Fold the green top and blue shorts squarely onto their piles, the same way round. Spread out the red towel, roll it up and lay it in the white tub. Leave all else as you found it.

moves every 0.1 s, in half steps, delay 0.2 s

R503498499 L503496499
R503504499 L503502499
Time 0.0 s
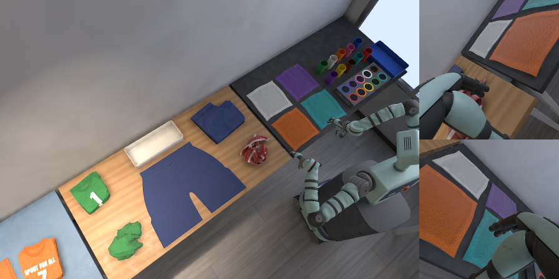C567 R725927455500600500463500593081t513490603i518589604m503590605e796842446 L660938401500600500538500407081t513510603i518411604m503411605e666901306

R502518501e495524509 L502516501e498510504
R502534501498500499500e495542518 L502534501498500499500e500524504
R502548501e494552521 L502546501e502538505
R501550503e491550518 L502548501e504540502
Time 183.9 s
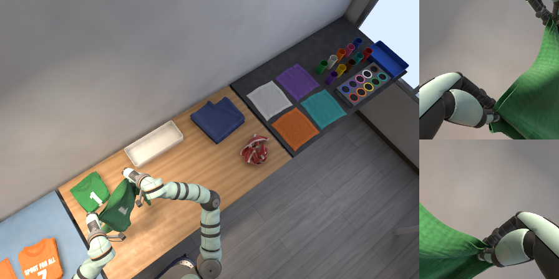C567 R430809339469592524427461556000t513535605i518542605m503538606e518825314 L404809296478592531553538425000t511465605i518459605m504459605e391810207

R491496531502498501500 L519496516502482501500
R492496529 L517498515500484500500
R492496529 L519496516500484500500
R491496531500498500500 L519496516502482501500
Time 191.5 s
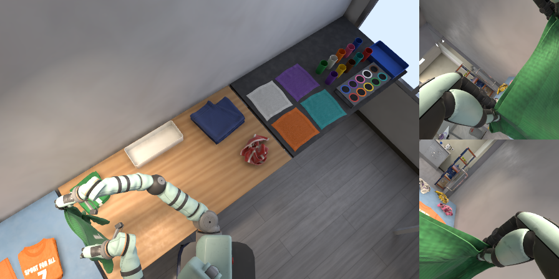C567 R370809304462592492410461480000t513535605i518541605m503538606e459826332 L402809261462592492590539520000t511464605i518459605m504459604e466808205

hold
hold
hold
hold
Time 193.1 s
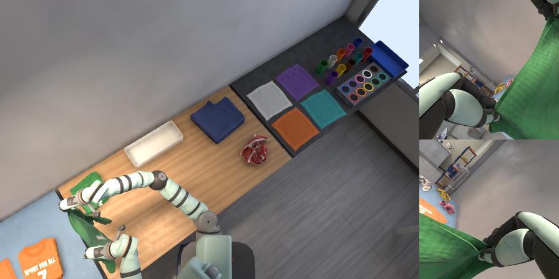C567 R370821304462592492410461480000t513535605i518541605m503538606e460833339 L401821261462592492590539519000t511464605i518459605m504459604e462809199

R502546496 L503548495501502498500
R500548496 L503548495501504498500
R500548496 L500546496
R501548494 L500548496500502500500
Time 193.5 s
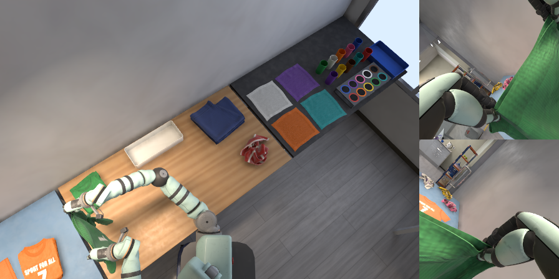C567 R369834303462592492410461480000t513535605i518541605m503538606e461840345 L401834260462592493591539516000t511464605i518459605m504459604e458812194

R502542496 L500544496
R502524496 L503524495
L504506496
R504496496
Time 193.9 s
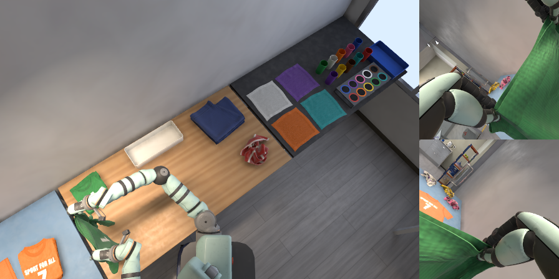C567 R369843303462592492410461480000t513535605i518541605m503538606e462844348 L400843260462592493591539515000t511464605i518459605m504459604e456814192

L504496497
hold
hold
hold
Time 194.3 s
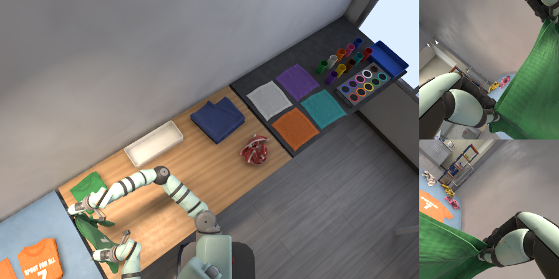C567 R369843303462592492410461480000t513535605i518541605m503538606e462845348 L401843260462592493591539516000t511464605i518459605m504459604e455815192

R502496496 L502496496
R502496496 L502496496
hold
hold
hold
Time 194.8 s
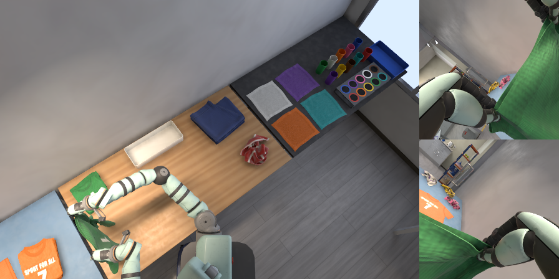C567 R369843303462592492410461480000t513535605i518541605m503538606e461845348 L400843260462592493591539516000t511464605i518459605m504459604e455815192

B496497500
B486489500
B475479500
B466472501
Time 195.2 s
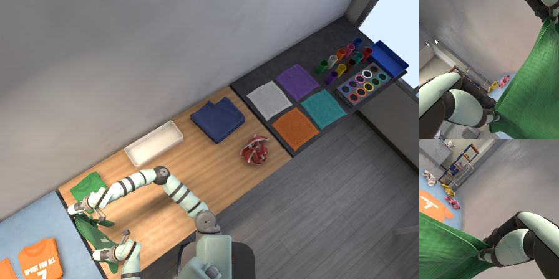C567 R369844303462592492410462480000t513535605i518541605m503538606e464845350 L401844260462592494591538516000t511464605i518459605m504459604e458815194

B461469501
B462470500
B470475500
B481485500
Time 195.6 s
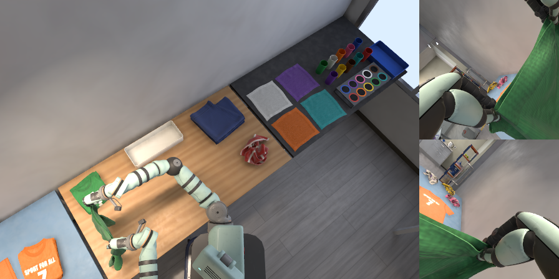C567 R387843316461592492410461480000t513535605i518541605m503538606e477844360 L419843273461592493591539515000t511464605i518459605m504459604e471814203

hold
hold
hold
hold
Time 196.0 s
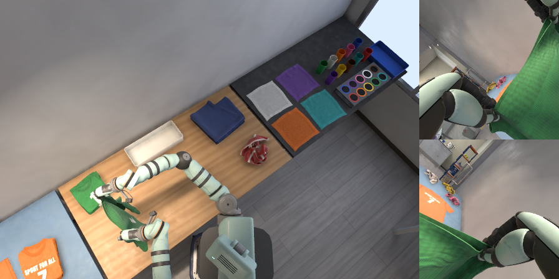C567 R393843321462592491410461480000t513535605i518541605m503538606e485845365 L425843278461592493591539516000t511464605i518459605m504459604e479815209

hold
hold
hold
hold
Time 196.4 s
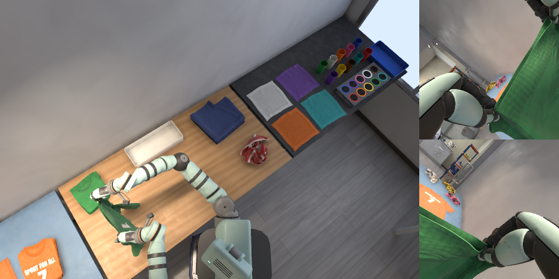C567 R392843320462592492410461480000t513535605i518541605m503538606e485845366 L424843277462592493591539516000t511464605i518459605m504459604e479815210

hold
hold
hold
R508518502 L508518502
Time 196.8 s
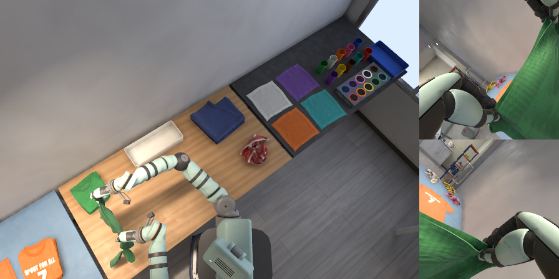C567 R392844320462592492410461480000t513535605i518541605m503538606e485845366 L424844277462592493591539516000t511464605i518459605m504459604e479815210

R509542500 L508542502
R504552497 L504552497
R501552498 L500552496
R502552496 L500552496
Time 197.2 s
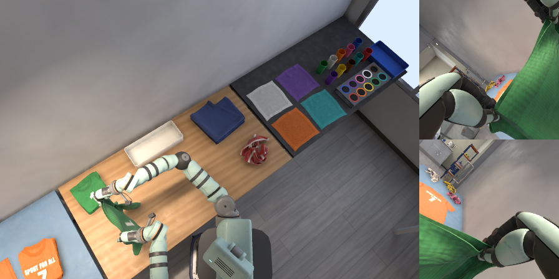C567 R393850320462592492410461480000t513535605i518541605m503538606e486847368 L425850278461592493591539516000t511464605i518459605m504459604e478816210

R502550496 L504552497
R504548497 L505550498
R505550498 L505548498
R505550498 L504550497
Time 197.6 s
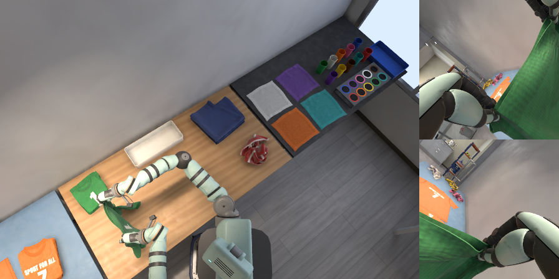C567 R392862320462592492410461480000t513535605i518541605m503538606e487852370 L424862277462592493591539516000t511464605i518459605m504459604e475820210

R504550497 L502552496
R504552497 L501552498
R503548499 L504546497
R503526499 L504526497
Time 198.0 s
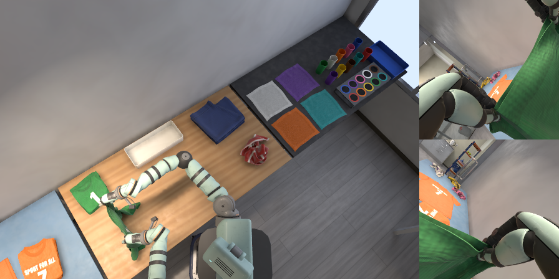C567 R393874320462592492410461480000t513535605i518541605m503538606e488858373 L424874277462592493591539516000t511464605i518459605m504459604e473824211

R504504497
hold
hold
hold
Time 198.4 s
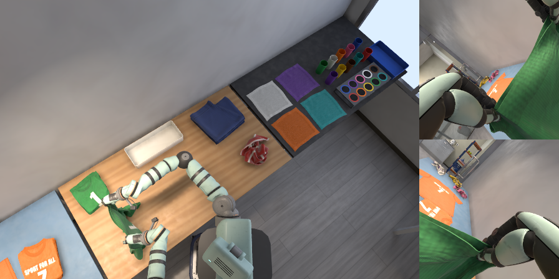C567 R393880321462592492410461480000t513535605i518541605m503538606e489861374 L424880278462592493591539516000t511464605i518459605m504459604e471827212

hold
B496497500
B487490500
B476481500
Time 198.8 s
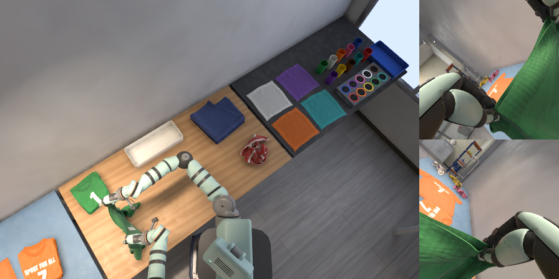C567 R393880321462592492410461480000t513535605i518541605m503538606e488861373 L424880278462592493591539516000t511464605i518459605m504459604e471827212

B466473500
B459468499
B456465499
B457466500
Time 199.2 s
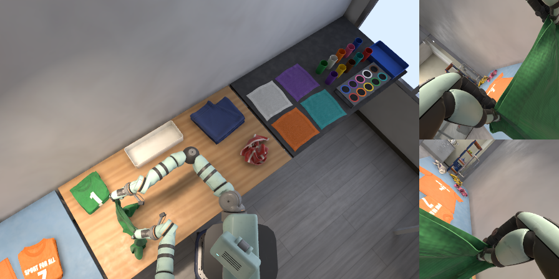C567 R404880329462592492410461480000t513535605i518541605m503538606e499861381 L436880286462592494591539516000t511464605i518459605m504459604e481826219

B461469500
B469475499
B479484500
B491493500
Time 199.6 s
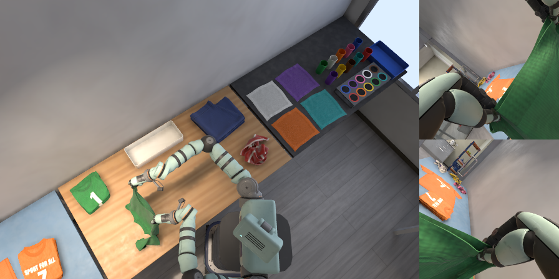C567 R425879345462592491410461480000t513535605i518541605m503538606e517861395 L456879302461592493591539515000t511464605i518459605m504459604e500827234

hold
hold
hold
hold
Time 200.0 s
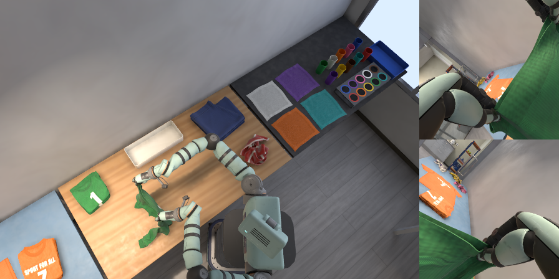C567 R427880346462592492410461480000t513535605i518541605m503538606e523861399 L459880303462592494591539515000t511464605i518459605m504459604e505827237

hold
hold
hold
hold
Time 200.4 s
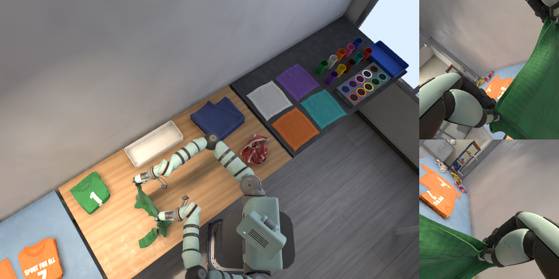C567 R428879347462592492410461480000t513535605i518541605m503538606e523861400 L459879304461592493591539515000t511464605i518459605m504459604e506827238

hold
hold
hold
hold
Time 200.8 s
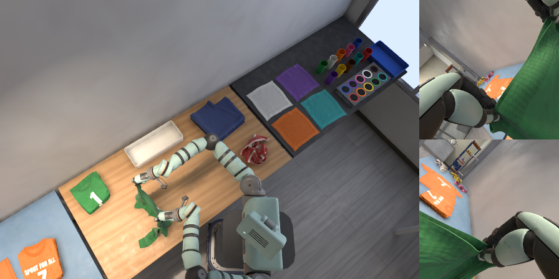C567 R427880346462592492410461480000t513535605i518541605m503538606e523861399 L458880303462592494591539515000t511464605i518459605m504459604e505827238

hold
hold
hold
hold
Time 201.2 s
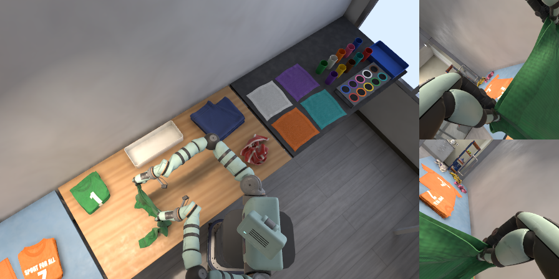C567 R427879347462592492410461480000t513535605i518541605m503538606e523861399 L459880304462592493591539515000t511464605i518459605m504459604e506827238

hold
hold
hold
hold
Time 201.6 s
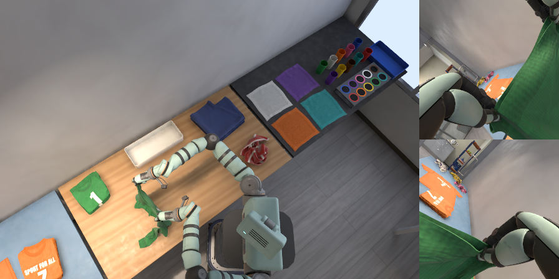C567 R427880347462592492410461480000t513535605i518541605m503538606e523861399 L459880304462592494591539515000t511464605i518459605m504459604e506827238

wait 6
Li496524486
hold
R504498500 L504500500
R509508505 L509510505500502500500
R515520510 L515520510500504500500
R517526511 L517524511500504500500
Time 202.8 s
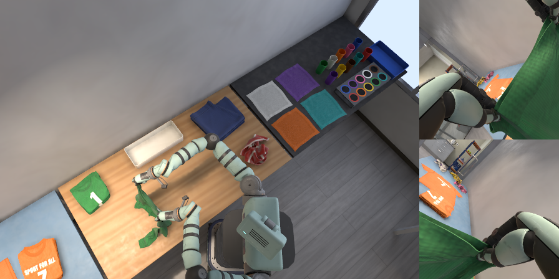C567 R428880347462592492410461480000t513535605i518541605m503538606e523861400 L459880304462592494591539515000t511464605i518459605m504459604e506827238

R517524511 L517524511500504500500
R517524511 L517526511500504500500
R517524511 L517526511502504501500
R515524510 L517524511502506501500
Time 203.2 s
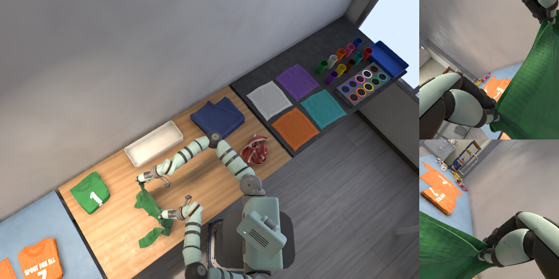C567 R431886350462592492410461480000t513535605i518541605m503538606e527863403 L462886307462592494591539512000t511464605i518459605m504459604e505829241

R514524512 L517524511500506500500
R517524511 L517524511
R517524511 L517524511500504500500
R516526513 L517524511500506500500
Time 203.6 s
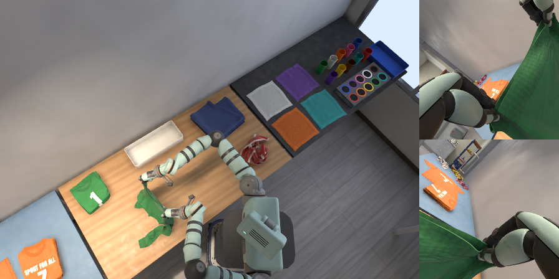C567 R434892353462592492410461480000t513535605i518541605m503538606e530865405 L465893310461592496592539509000t511464605i518459605m504459604e504832244

R515522510 L515522510
R509510505 L509512505
hold
hold
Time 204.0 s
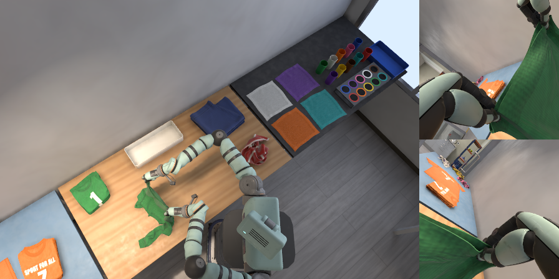C567 R436898356462592492410461480000t513535605i518541605m503538606e534867408 L468898313461592497592539506000t511464605i518459605m504459604e504835247

hold
R504496497 B498499500
B490493500
B479483500
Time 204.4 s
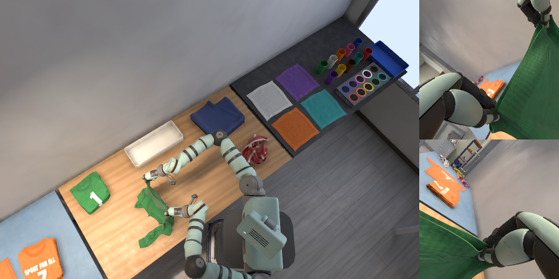C567 R436898356462592492410461480000t513535605i518541605m503538606e534868408 L468898313461592497592539507000t511464605i518459605m504459604e504835248

B468475500
L517492511 B461471500
B461471500
B467475500
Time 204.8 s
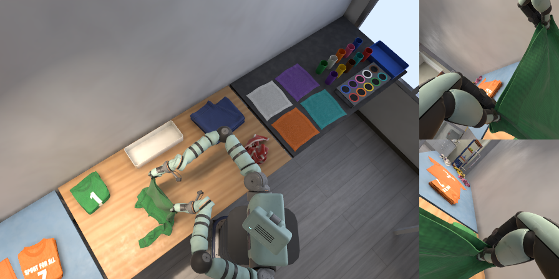C567 R447899363462592492410461480000t513535605i518541605m503538606e544867415 L478899320461592497592539507000t511464605i518459605m504459604e513835254

B478483500
B491493500
hold
hold
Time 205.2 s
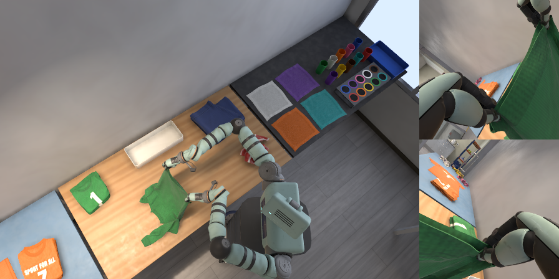C567 R462898374461592491410460481000t513535605i518541605m503538606e557868424 L494898331461592496592540506000t511464605i518459605m504459604e527835264

hold
hold
hold
hold
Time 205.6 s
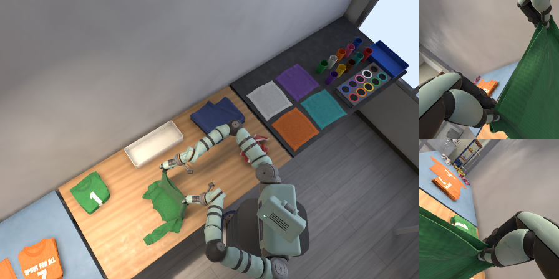C567 R459899372462592492410461480000t513535605i518541605m503538606e558867425 L491899329461592497592539507000t511464605i518459605m504459604e527835264

hold
hold
hold
hold
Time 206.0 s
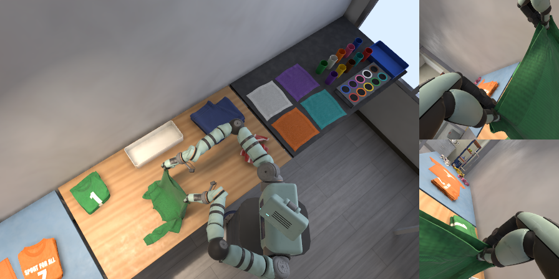C567 R460898373462592492410461480000t513535605i518541605m503538606e558868425 L492898330461592497592539507000t511464605i518459605m504459604e527835264

R506514501 L506516501
R504536500 L504536500
R501544498 L501544498
R499544497 L499544497
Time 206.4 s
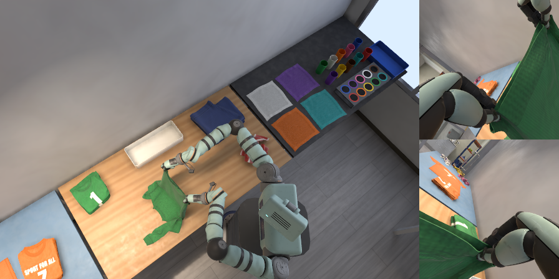C567 R460901373462592492410461480000t513535605i518541605m503538606e558868425 L492901330461592497592539507000t511464605i518459605m504459604e527836265

R500544496 L502544496
R502544496 L502544496
R504542497 L503542499
R503542499 L503542499
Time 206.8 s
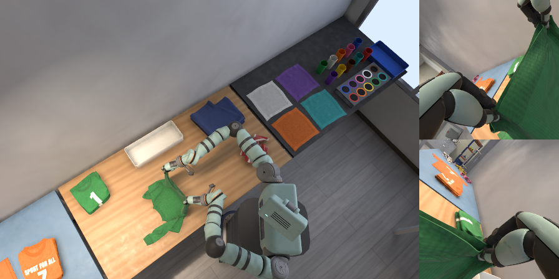C567 R460912373462592492410461480000t513535605i518541605m503538606e558874424 L491912330461592497592539507000t511464605i518459605m504459604e525843267

R501544498 L502544496
R501544498 L501544498
R502542496 L501544498
R501538498 L503540499e494542499
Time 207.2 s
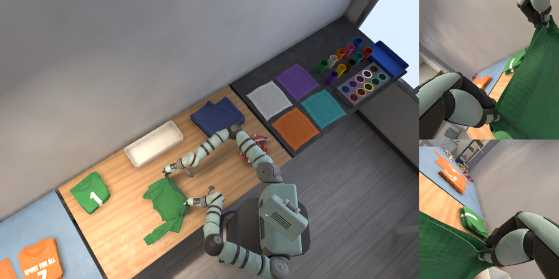C567 R459922373462592492410461480000t513535605i518541605m503538606e558881423 L491922330461592497592539507000t511464605i518459605m504459604e524850269

R501522498 L501520498502502501500
L502504496
R504496497
hold
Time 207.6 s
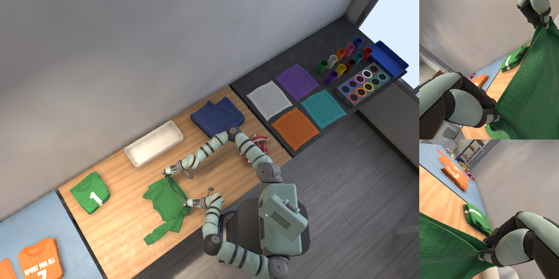C567 R459930373462592492410461480000t513535605i518541605m503538606e558886422 L491929330461592498592539506000t511464605i518459605m504459604e523857270

hold
L503498499
B499499500
B492494500
B480485500
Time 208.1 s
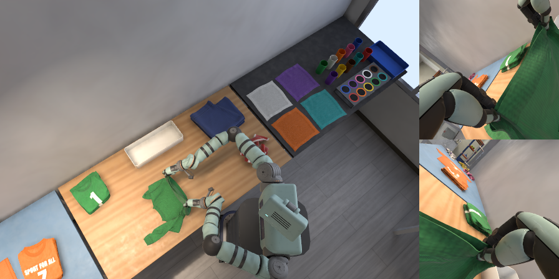C567 R459930373462592492410461480000t513535605i518541605m503538606e558886422 L491930330461592498592539506000t511464605i518459605m504459604e523857270

B469475500
B461469500
B458468500
L504496502 B461470500
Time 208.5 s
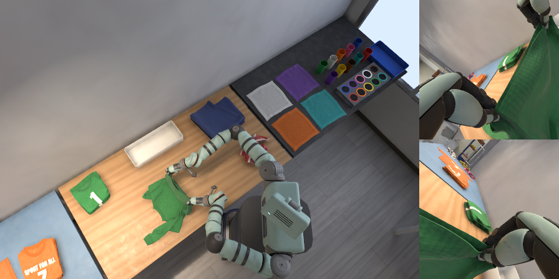C567 R466930377462592492410462480000t513535605i518541605m503538606e566886429 L498930335462592498592538506000t511464605i518459605m504459604e531857276

B469475500
B480484500
hold
hold
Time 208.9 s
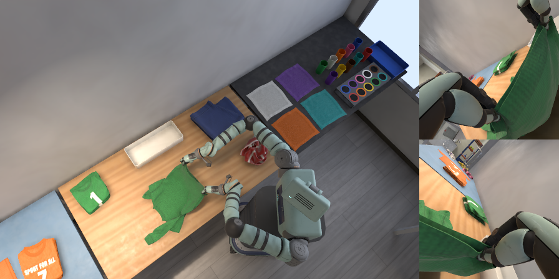C567 R486929392461592491410460481000t513535605i518541605m503538606e583887441 L518929349460592497592540506000t511464605i518459605m504459604e548857288

hold
hold
hold
hold
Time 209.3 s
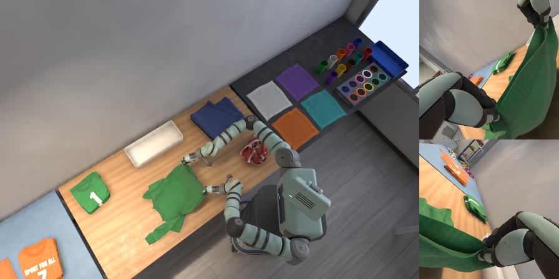C567 R485930392462592492410461480000t513535605i518541605m503538606e584887442 L517930349462592498592538506000t511464605i518459605m504459604e550857289

hold
hold
hold
hold
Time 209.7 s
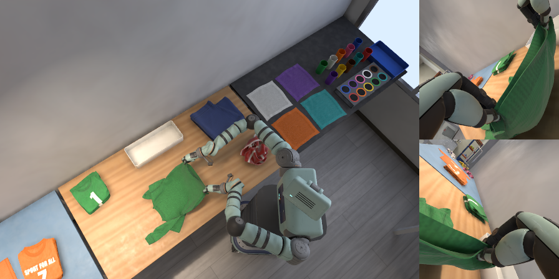C567 R487929393462592492410461480000t513535605i518541605m503538606e585886442 L519929350461592498592539506000t511464605i518459605m504459604e550857290

hold
R504514500 L504516500e496530498
R504536500 L504536500e493558492
R504544497 L501544498e496566491
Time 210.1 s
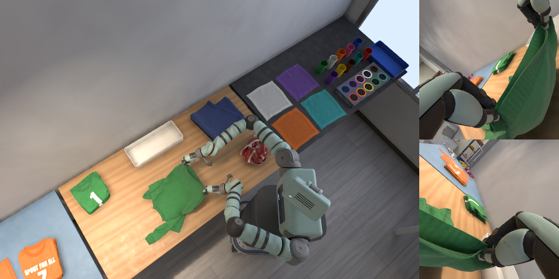C567 R486930393462592492410461480000t513535605i518541605m503538606e585886442 L518930350461592498592539506000t511464605i518459605m504459604e550857290

R501542498 L501544498e498566490
R501544498 L502544496e502566492
R504544497 L504544497e505566491
R504542497 L503542499e508562493
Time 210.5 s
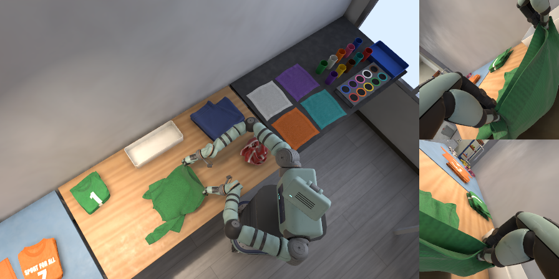C567 R486939393462592492410461480000t513535605i518541605m503538606e585892440 L518939350461592498592539506000t511464605i518459605m504459604e549870288

R504544500 L503544499e510560494
R503542499 L503544499e512558495
R504542497 L503544499e515556496
R503542499 L503542499e517554497
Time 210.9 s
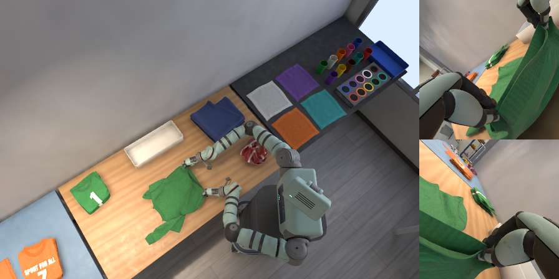C567 R487950393462592492410461480000t513535605i518541605m503538606e586899438 L518950350461592498592539506000t511464605i518459605m504459604e551884286

R503540499 L504538497e517548497
R504522497 L504524497e512528499
R503504499 Le505510503
hold
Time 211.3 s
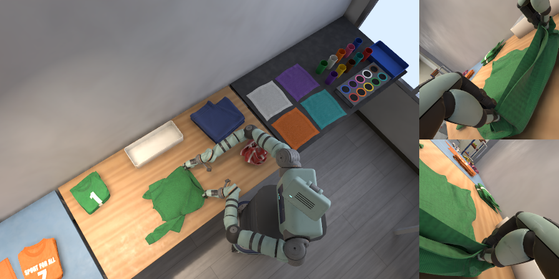C567 R487960393462592491410461480000t513535605i518541605m503538606e587906434 L519960350461592498592539506000t511464605i518459605m504459604e554896285

hold
hold
B496497500
B486488500
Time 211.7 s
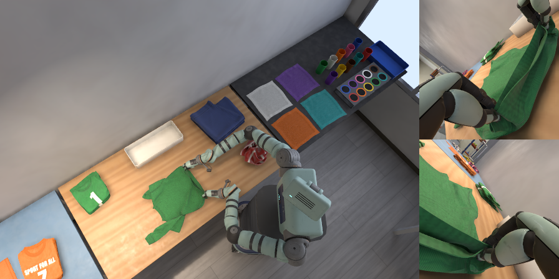C567 R487961393462592492410461480000t513535605i518541605m503538606e587906434 L519961350461592498592539506000t511464605i518459605m504459604e555897285

B474479500
B467474500
B468474500
B475480500
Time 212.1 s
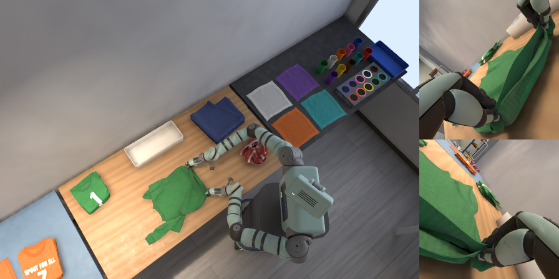C567 R494961398462592492410461480000t513535605i518541605m503538606e593906439 L526961356461592498592539506000t511464605i518459605m504459604e561897290

B487490499
hold
hold
hold
